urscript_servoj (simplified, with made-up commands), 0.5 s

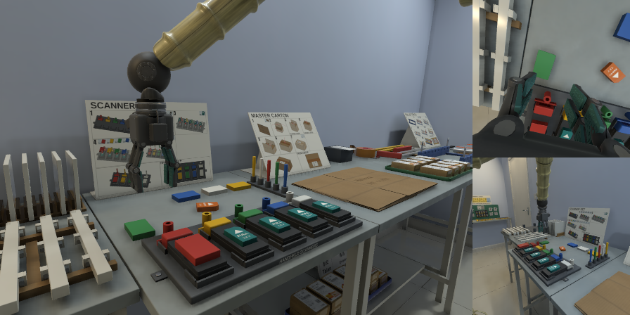R joints 124 6 39 95 -48 -50 64, 744 47 125, -1 0 -100, -13 -99 0, 64. Torso joints 634. Base. Camera 187 332 297, 71 -68 -19, -69 -72 2
servoj([2.1712, 0.1058, 0.6790, 1.6633, -0.8323, -0.8673, 1.1121])
rq_move(110)
set_torso([0.634])
set_base([0.000, 0.000, 0.0000])

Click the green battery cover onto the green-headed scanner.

servoj([2.0464, 0.0290, 0.6519, 1.5441, -0.8558, -0.8203, 1.1310])
